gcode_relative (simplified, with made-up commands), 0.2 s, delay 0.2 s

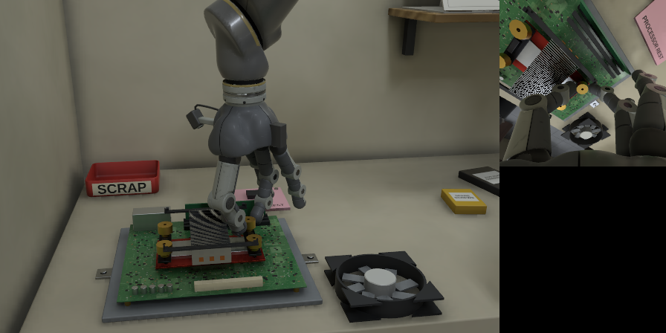R 581 109 66, 0 -4 -100, -9 -100 4, 21, tips 0 -24 175, 30 95 176, 0 21 178, -30 96 176. Base. Camera 202 707 398, 50 -80 -34, -85 -53 0

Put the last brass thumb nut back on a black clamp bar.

G91 G1 X-0.1 Y0.0 Z0.0 A0.0 B0.0 C0.0 S29.4
M100 (thumb) 0.0 -0.9 0.7
